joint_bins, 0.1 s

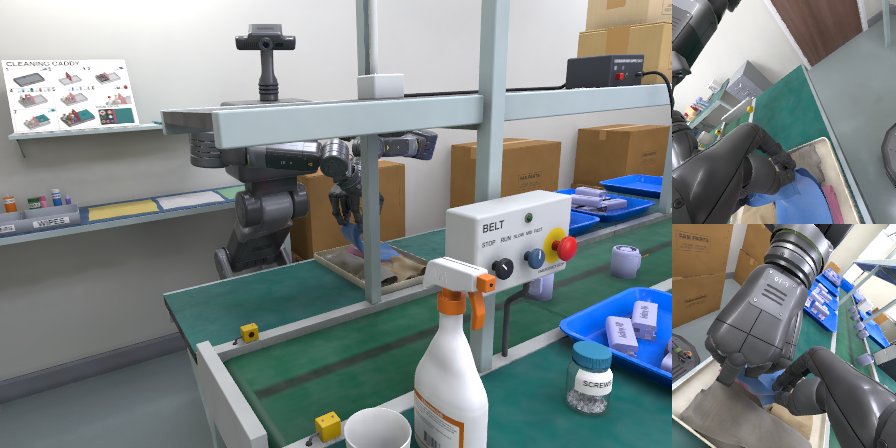R joints 92 18 -96 75 120 -58 -48, 491 42 122, -7 0 -100, -11 99 1, 0, tips 14 39 125, 24 51 126, 6 52 126, -10 43 56, -22 41 51. L joints 76 41 -79 118 74 -56 -2, 405 32 117, 7 -2 -100, -24 97 -4, 0, tips 14 -36 126, 23 -48 125, 7 -49 126, -10 -43 56, -22 -42 51. Torso joints 244. Base. Camera 1482 -620 461, -83 49 -27, 51 86 -5

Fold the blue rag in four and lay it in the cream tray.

128 128 128 128 128 128 128 0 128 128 128 128 128 128 128 128 128 128 128 128 128 128 128 128 127 128 128 128 128 129 0 128 128 128 128 128 128 128 128 128 128 128 128 128 128 128 128 128 128 128
